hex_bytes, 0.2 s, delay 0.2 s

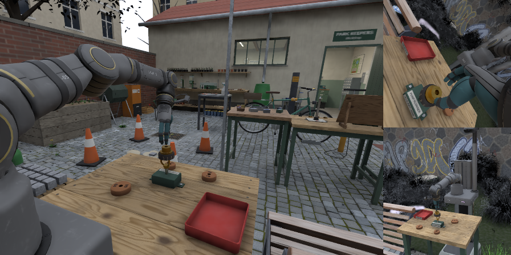R -82 194 600, 0 100 0, -3 0 -100, 43, tips 13 12 105, 18 67 106, 4 67 105. Base. Camera 361, 0 25 97, 100 -2 0

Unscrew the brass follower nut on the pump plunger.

7FE7F884F8007F9816760800800800800800800800800800800800800
